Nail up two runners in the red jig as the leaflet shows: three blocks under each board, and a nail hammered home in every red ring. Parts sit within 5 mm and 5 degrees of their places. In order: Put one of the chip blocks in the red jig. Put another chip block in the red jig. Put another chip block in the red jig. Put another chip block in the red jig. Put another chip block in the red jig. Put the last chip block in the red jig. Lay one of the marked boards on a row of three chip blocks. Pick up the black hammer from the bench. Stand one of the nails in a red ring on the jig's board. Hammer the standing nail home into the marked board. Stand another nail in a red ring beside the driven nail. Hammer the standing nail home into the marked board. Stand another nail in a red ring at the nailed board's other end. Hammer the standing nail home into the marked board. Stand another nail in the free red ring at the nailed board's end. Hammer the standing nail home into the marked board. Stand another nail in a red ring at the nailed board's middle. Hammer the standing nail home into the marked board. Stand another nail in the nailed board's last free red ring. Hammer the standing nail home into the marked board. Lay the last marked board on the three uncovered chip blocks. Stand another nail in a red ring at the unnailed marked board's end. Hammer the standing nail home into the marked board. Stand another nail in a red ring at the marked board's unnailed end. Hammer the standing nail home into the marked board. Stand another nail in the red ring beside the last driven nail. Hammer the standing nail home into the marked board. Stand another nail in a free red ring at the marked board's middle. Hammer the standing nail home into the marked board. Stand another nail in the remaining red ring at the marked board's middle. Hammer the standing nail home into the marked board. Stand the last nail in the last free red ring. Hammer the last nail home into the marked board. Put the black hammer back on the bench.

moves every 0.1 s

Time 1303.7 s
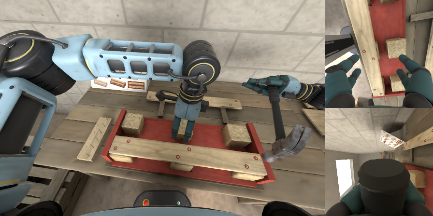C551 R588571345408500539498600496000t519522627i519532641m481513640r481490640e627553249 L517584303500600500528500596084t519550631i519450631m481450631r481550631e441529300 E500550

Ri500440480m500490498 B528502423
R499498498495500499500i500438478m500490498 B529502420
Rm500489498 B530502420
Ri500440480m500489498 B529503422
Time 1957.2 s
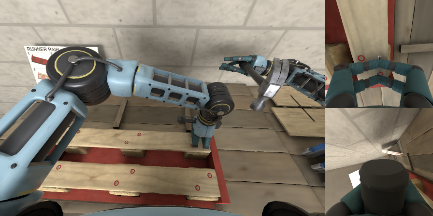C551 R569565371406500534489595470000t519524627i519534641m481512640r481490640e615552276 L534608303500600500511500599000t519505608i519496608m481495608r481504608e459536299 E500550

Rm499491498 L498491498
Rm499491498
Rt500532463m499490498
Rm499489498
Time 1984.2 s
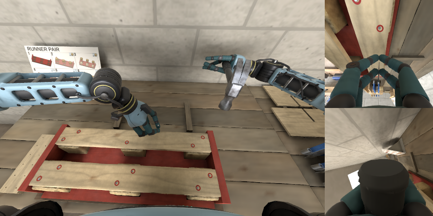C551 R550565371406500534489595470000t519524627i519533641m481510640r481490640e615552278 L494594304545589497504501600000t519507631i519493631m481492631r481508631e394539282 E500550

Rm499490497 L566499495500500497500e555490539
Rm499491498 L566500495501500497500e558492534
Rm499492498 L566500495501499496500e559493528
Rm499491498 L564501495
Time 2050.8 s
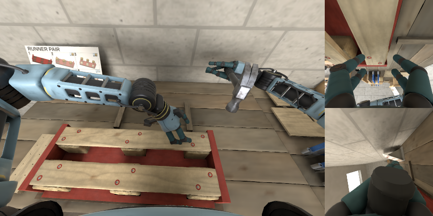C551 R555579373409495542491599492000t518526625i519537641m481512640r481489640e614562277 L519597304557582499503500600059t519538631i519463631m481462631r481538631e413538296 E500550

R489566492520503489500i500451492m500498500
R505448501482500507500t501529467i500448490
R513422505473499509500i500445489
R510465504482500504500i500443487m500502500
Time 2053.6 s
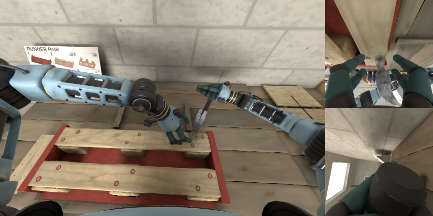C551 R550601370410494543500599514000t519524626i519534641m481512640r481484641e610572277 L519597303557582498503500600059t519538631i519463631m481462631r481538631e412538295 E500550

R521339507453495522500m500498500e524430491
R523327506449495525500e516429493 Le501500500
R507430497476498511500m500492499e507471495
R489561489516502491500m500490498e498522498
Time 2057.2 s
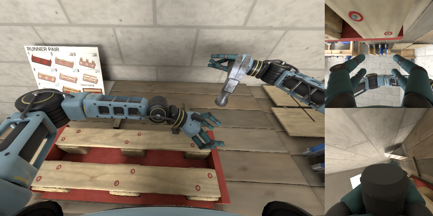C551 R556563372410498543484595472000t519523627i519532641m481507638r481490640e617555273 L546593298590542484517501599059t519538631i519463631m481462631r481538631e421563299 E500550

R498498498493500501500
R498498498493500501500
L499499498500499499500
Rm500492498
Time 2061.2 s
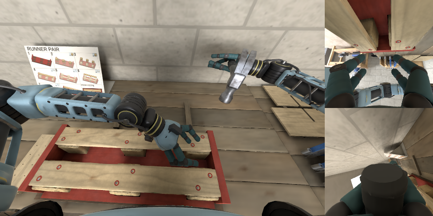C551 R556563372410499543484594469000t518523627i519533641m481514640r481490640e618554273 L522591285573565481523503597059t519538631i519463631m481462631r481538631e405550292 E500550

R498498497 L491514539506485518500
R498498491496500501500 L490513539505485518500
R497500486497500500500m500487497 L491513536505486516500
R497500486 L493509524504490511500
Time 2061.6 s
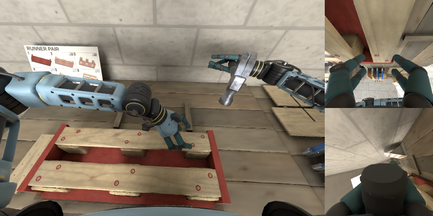C551 R556563370410499543484594469000t518523627i519533641m481512640r481490640e619554271 L518596299560580496506501600059t519538631i519463631m481462631r481538631e409542294 E500550

L496504511
Rt501532463
hold
hold
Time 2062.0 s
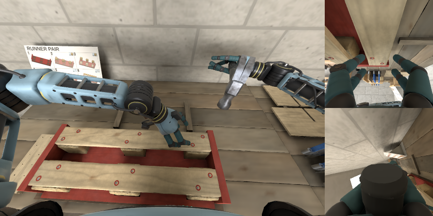C551 R555563369410499543485594470000t519523627i519533641m481510639r481490640e620554270 L518597301558582498503500600059t519538631i519463631m481462631r481538631e410541295 E500550

hold
hold
L500500498
Rt500532463
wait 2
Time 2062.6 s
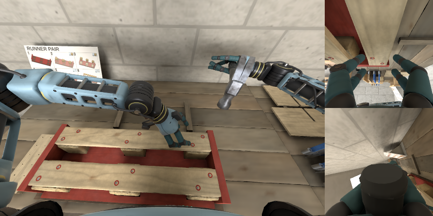C551 R555563369410499543485594470000t519523627i519533641m481510639r481490640e620554270 L518597301558582498503500600059t519538631i519463631m481462631r481538631e410541295 E500550

B499500500
B492502500
B479507500
Rm500492498 B464511500
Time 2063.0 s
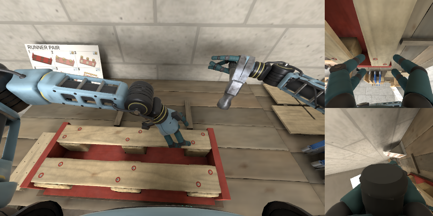C552 R555564368410499543484594469000t519523627i519533641m481510639r481490640e619554269 L518597300558582498503500600059t519538631i519463631m481462631r481538631e410540294 E500550

B452515500
B445517500
B444517499
Rt499532463 B447516499
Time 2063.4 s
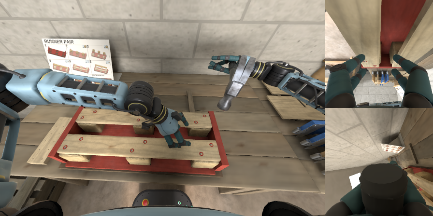C551 R555562368410499543485594470000t519523627i519533641m481509639r481490640e620554270 L518596301558581499503499600059t519538631i519463631m481462631r481538631e411540296 E500550

B455514500
B467510500
B482505500
hold
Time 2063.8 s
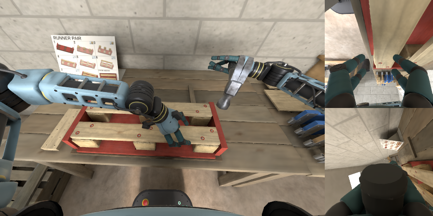C551 R555562369410499543485594470000t518523627i519533641m481510639r481490640e620554272 L518597302558581499503499600059t519538631i519463631m481462631r481538631e411541297 E500550

Rt500532463
hold
hold
hold
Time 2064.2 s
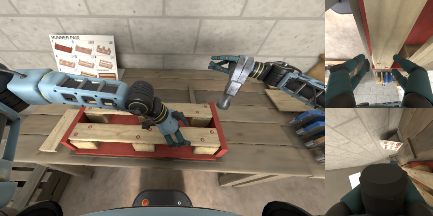C551 R555563368410499543485594470000t518523627i519533641m481510639r481490640e619554269 L518597301558582498503500600059t519538631i519463631m481462631r481538631e410541294 E500550

hold
hold
Rt501532463
hold
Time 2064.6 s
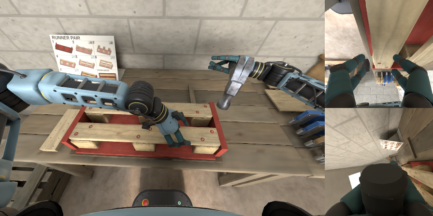C551 R555563369410499543485594470000t519523627i519533641m481510639r481490640e619554270 L518597301558582498503500600059t519538631i519463631m481462631r481538631e410541295 E500550

hold
R498498498
R498505498497500500500
R498515499500500498500
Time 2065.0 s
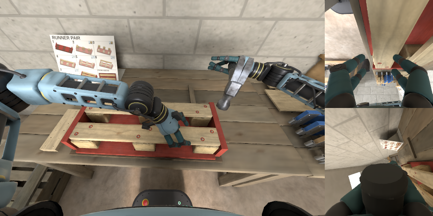C551 R555564369410499543485594471000t519523627i519533641m481510639r481490640e620554270 L518597301558582498503500600059t519538631i519463631m481462631r481538631e411541295 E500550

R497530500504500496500t500532463
R495543501508500495500
R494553501511500494500
R494553500511501494500
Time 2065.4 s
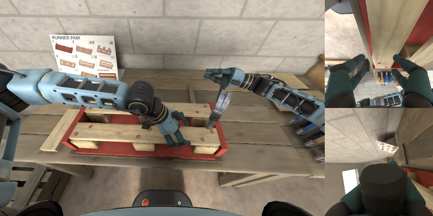C551 R554580369409498542491599486000t519523627i519533641m481510639r481490640e618560272 L518597301558582498503500600059t519538631i519463631m481462631r481538631e411541295 E500550

R495537499507501496500
R497518499501501498500
hold
R499498498
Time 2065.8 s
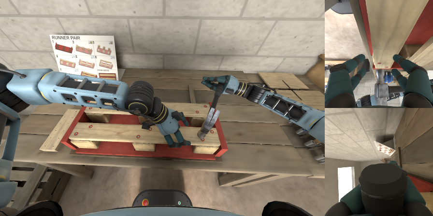C551 R553587369410498543494600494000t519523627i519533641m481511639r481490640e616565273 L518597301558582498503500600059t519538631i519463631m481462631r481538631e410541295 E500550

hold
R499495499494500501500
R497480499494499502500t499532463m500491498
R497455499491499505500e505483498
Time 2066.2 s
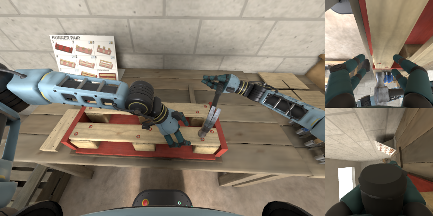C551 R553584369410497543494600493000t518523627i519533641m481511640r481490640e616564273 L518597301558582498503500600059t519538631i519463631m481462631r481538631e410541295 E500550

R505402503474497513500m500490498e507462498
R512373505461496519500e505452501
R505447500481498508500m500489498e501480502
R489564493514502491500t500532463e495524505
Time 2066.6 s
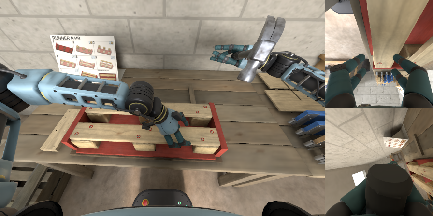C551 R556557371409497541483594470000t518523627i519533641m481505639r481490640e619553273 L518597301558581499503500600059t519538631i519463631m481462631r481538631e411541295 E500550

R477659489543505477500m500492498e485563508
R476669488549505475500m500503501e474574513
R490565494519503490500m500506501e490529505
R506437500479499509500i500454490m500503500e511472495
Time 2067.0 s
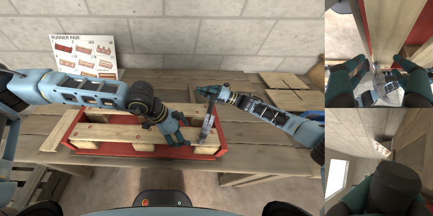C551 R550597368410496543500600509000t518523627i519533641m481508639r481488640e612572274 L518597300558582498503500600059t519538631i519463631m481462631r481538631e410540294 E500550

R521343506452497522500t501532463i500451488m500504501e522433491
R523332506448496524500i500449487m500498499e514433496
R508434500481498509500i500473497m500490498e504472500
R490561494520502490500t500532464i500477498m500491498e495522505
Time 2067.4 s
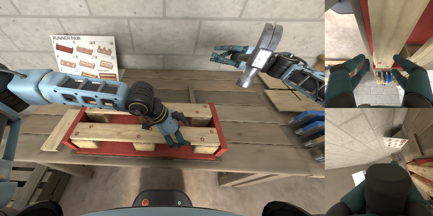C551 R555558371409496541483595472000t519526625i519537641m481511640r481489640e618553273 L518597301558581499503500600059t519538631i519463631m481462631r481538631e411541296 E500550

R477658490548505476500i500472498e484563509
R476668488551506475500t500528467i500465498m500499500e474573511
R490565492519503490500i500461497m500499500
R506437500480499509500i500456496m500500501
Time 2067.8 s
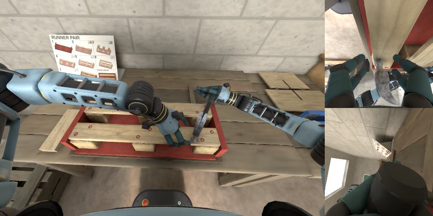C551 R549598368410495543500599512000t519528623i519541640m481509639r481487640e612571275 L518597300558582498503500600059t519538631i519463631m481462631r481538631e410540294 E500550

R521344506454496521500t500527468i500453495
R523331506450495524500i500450493e514433494 Le500501500
R508431500477498510500i500450491m500490499e505470497
R490559494515501491500t500529467i500448490e495520503
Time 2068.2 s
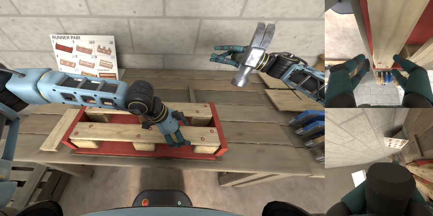C551 R555557371409496541483595473000t519526625i519537641m481514640r481489640e619552273 L518596301558581499503499600059t519538631i519463631m481462631r481538631e411540296 E500550

R477657490545505477500i500445488m500494499e483563510
R476668488551505475500i500443486m500498499e473574512
R490564493520504490500t500530466i500441485e491528503
R506436500480500508500i500441484m500497499e513471493
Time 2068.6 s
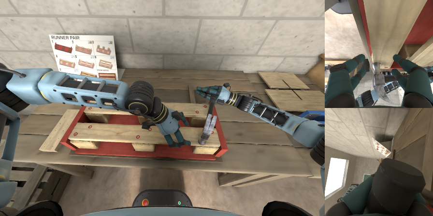C551 R549598368409496542501599512000t519525626i519535641m481511640r481487640e612571275 L518597300558582498503500600059t519538631i519463631m481462631r481538631e410540294 E500550

R519342506454497521500t500530465e523434489
R522330506450496524500i500441483m500500501e515434493
R508430500477498511500t500532463i500454490m500493499e505473497
R491560493516502491500i500451489e496522503
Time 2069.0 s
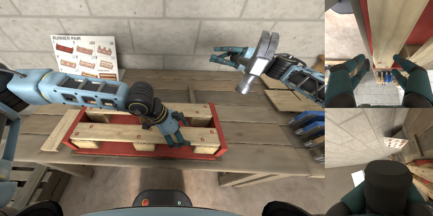C551 R555558371409496541483595473000t519525626i519535641m481514640r481489640e619552273 L518597301558581499503500600059t519538631i519463631m481462631r481538631e411540296 E500550

R478657490545505477500i500449488m500493499e484563509
R476667489551506475500i500445486m500496499e473573513
R490563493519503490500i500443485
R505449499483500507500i500445487m500497499
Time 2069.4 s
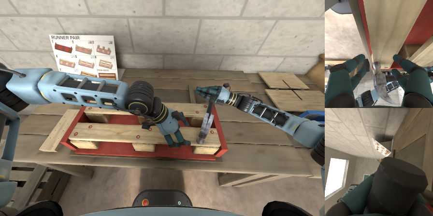C551 R549598367410496543501599511000t519525626i519535641m481510640r481486640e612571275 L518597300558582498503500600059t519538631i519463631m481462631r481538631e410540294 E500550

R513424502475499509500i500442485r500504499
R511466502483500504500i500441484r500503500
R505504502492500500500i500441483r500501500
R502510502496500499500m500493499
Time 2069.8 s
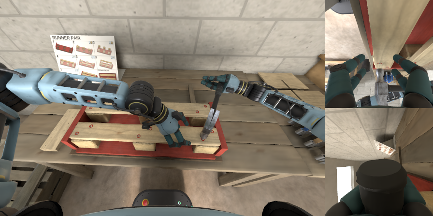C551 R553586370410499543496600495000t519524626i519534641m481516640r481489640e616563274 L518597301558582498503500600059t519538631i519463631m481462631r481538631e411540295 E500550

Ri500440482m500491499
R498496498496500500500r500499500
R498496497
R499497498m500490499r500501500
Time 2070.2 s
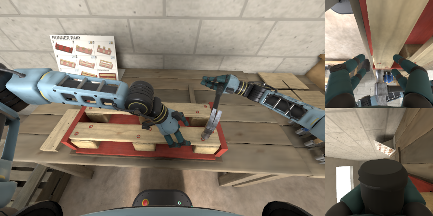C551 R553586369410499543497600496000t519524626i519534641m481518641r481489640e616564274 L518597301558581499503500600059t519538631i519463631m481462631r481538631e411540295 E500550

Rr500501500 L498500500
Rm500489498 L491500503500500499500
Rm500487498 L482499507500499497500
Rm500487498 L466498513500498494500
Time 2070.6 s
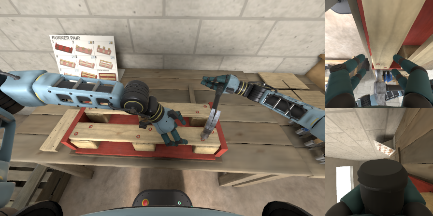C551 R553586369410499543496600496000t519524626i519534641m481517641r481490640e616564273 L514597302560580499503500600059t519538631i519463631m481462631r481538631e407541293 E500550

Rm500486497 L453497519500498492500
L444498523501497491500
Rm500486497 L441498525501497491500
Rm500485496 L441498526501497491500
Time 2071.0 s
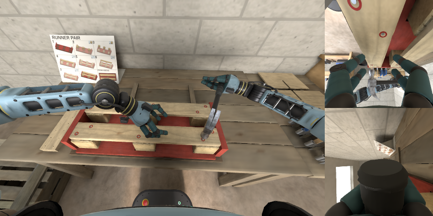C551 R553586369410499543497600496000t519524626i519534641m481512640r481490640e616564273 L496596311568573502499499600059t519538631i519463631m481462631r481538631e391547280 E500550

L441497526500497491500
L441497526500497491500
Rm500487496 L440498526500497490500
Rm500489497 L440498526500497490500
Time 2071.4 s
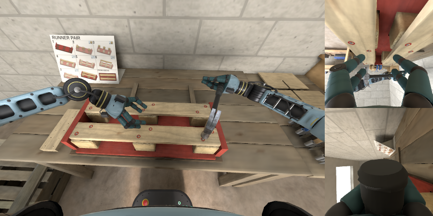C551 R553586370410499543496600496000t519524626i519534641m481508639r481490640e616564274 L478595319575566504496499600059t519538631i519463631m481462631r481538631e380552265 E500550

L440498526501497490500
L441497526501497491500
Rm500491498 L441498526501497491500
L442498526500497491500
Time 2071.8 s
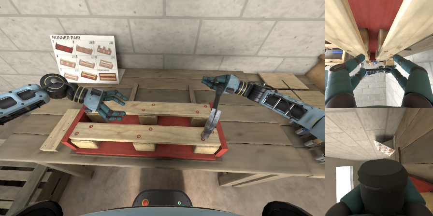C551 R554586370410499543497600496000t519524626i519534641m481509639r481490640e616564274 L454594329583556508491499600059t519538631i519463631m481462631r481538631e377554256 E500550

L442498526500497490500
L442497526500497490500
Rt499532464m500490498 L442497526501497491500
L442498526501497491500e506503516
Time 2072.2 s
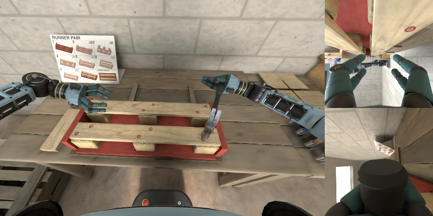C551 R554586370410499543497600496000t518523627i519533641m481511640r481490640e616564274 L434593338588545511488499599059t519538631i519463631m481462631r481538631e377555256 E500550

L446498524501497491500
Rt500532463m500490498 L463498517
L482499508
hold
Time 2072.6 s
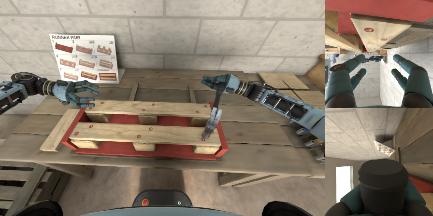C551 R554586369410499543497600496000t518523627i519533641m481513640r481490640e616564273 L422592344591539513486500599059t519538631i519463631m481462631r481538631e379556261 E500550

hold
hold
Rm500488497
hold
hold
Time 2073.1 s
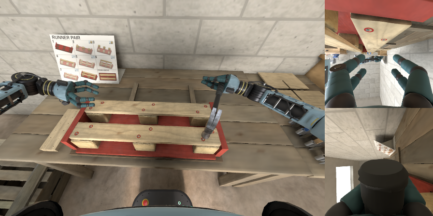C551 R554586369410499543497600496000t518523627i519533641m481512640r481490640e616564273 L422592344591539513486500599059t519538631i519463631m481462631r481538631e379556261 E500550

Rm500487496 L501500500
hold
hold
hold
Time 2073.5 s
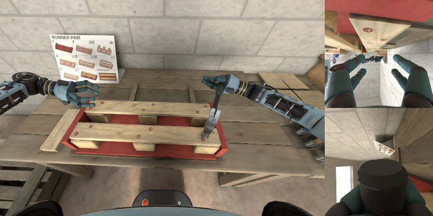C551 R554586369410499543497600496000t518523627i519533641m481506638r481490640e616564273 L422592344591539513486500599059t519538631i519463631m481462631r481538631e379556262 E500550

Rm500493498 L500499498
Rm500493499
Rt501532463 L498499498
Rm500492498 L496500497
L491500496
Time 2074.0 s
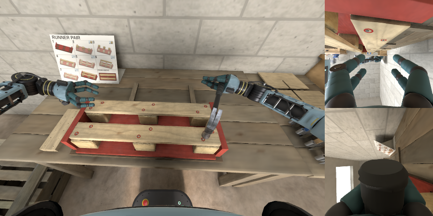C551 R554586369410499543497600496000t519523627i519533641m481510639r481490640e616564273 L421592344591539513486500599059t519538631i519463631m481462631r481538631e379556261 E500550

L484501494
Rm500491498 L479502492
Rt500532463m500491498 L476503491500500499500
L480502492
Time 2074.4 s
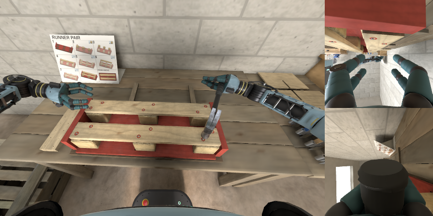C551 R554586369410499543497600496000t519523627i519533641m481510640r481490640e616564273 L414593341591539513486500599059t519538631i519463631m481462631r481538631e379556260 E500550

Rm500491498 L488501495
hold
hold
hold
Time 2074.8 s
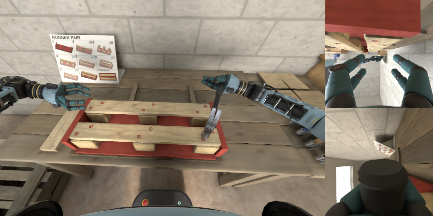C551 R554586370410499543497600496000t519523627i519533641m481511640r481490640e616564273 L412594341591538513486500599059t519538631i519463631m481462631r481538631e379557260 E500550

L508492498
Rt499532463 L516486498500500501500
L523484498500500504500
Rm500489497 L526487498499500508500
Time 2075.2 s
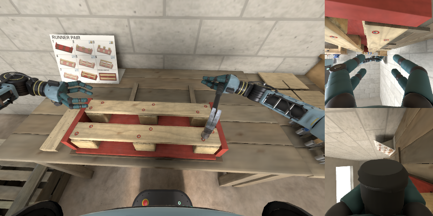C551 R554586370410499543497600496000t518523627i519533641m481511640r481490640e616564274 L417590341590541513486500599059t519538631i519463631m481462631r481538631e378555258 E500550

L523495499498500513500
L518501499498500517500
Rm500490498 L514507499498500519500
Rt500532463m500489497 L514508499498500520500
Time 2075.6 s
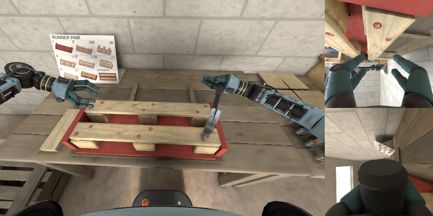C551 R554586370410499543497600496000t518523627i519533641m481509639r481490640e616564274 L423591341582556512486500599059t519538631i519463631m481462631r481538631e377553258 E500550

Rm500490498 L514509499498500520500
Rm500490498 L514508499497500520500
L514509499497500520500
Rm500491498 L513508499498500519500
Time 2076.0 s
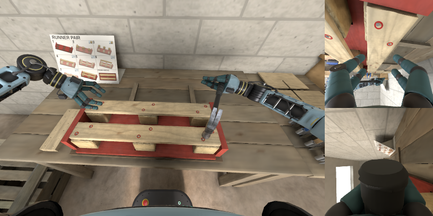C551 R553586370410499543497600496000t518523627i519533641m481512640r481490640e616564274 L428594341566575509486501599059t519538631i519463631m481462631r481538631e378552260 E500550

Rm500491498 L509506499499500513500
hold
L501500498500500502500
hold
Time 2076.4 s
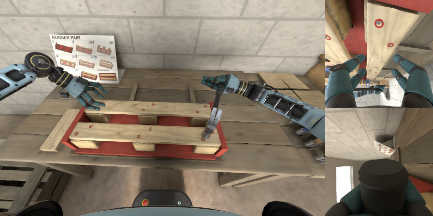C551 R553586369410499543497600496000t518523627i519533641m481514640r481490640e616564273 L430596341557582508485500599059t519538631i519463631m481462631r481538631e379551262 E500550

Rt501532463
Rm500489497 L501499498
L506499497500501498500
Rm500489497 L514499494500501496500
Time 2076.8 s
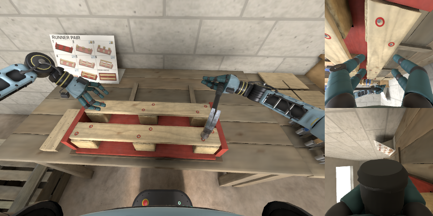C551 R554586369410499543497600496000t519523627i519533641m481511640r481490640e616564273 L431596341558581508486500599059t519538631i519463631m481462631r481538631e379551262 E500550

Rm500487496 L526498490500502492500e499500500
Rm500489497 L536498486501503489500
Rt500532463 L544497483501504486500
L547498482501505485500
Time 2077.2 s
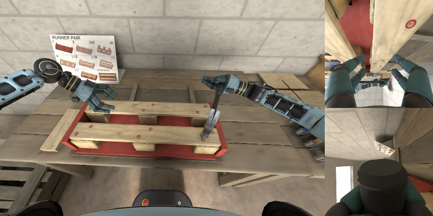C551 R554586370410499543497600496000t519523627i519533641m481508638r481490640e616564274 L444596337568573506490501599059t519538631i519463631m481462631r481538631e379551261 E500550

L548497482500505485500
L548498482500505485500
Rm500493499 L548497482500504485500
L548498482501504484500
